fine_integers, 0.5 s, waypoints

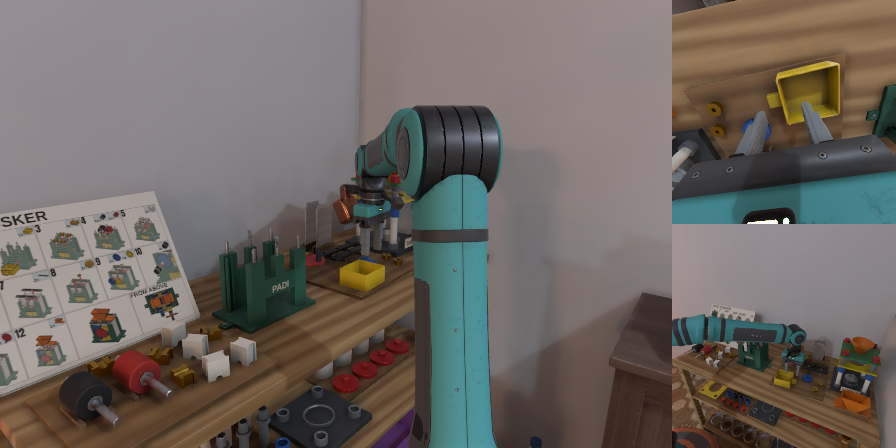R 571 -447 95, 0 0 -100, -12 99 0, 48. Base. Camera -149 453 464, 66 -70 -26, -73 -69 0
57118,-44721,9468,1935,-31339,-72,4837,0,0,0

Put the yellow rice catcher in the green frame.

57239,-46054,9186,1948,-31332,-4,4837,6,-18,2
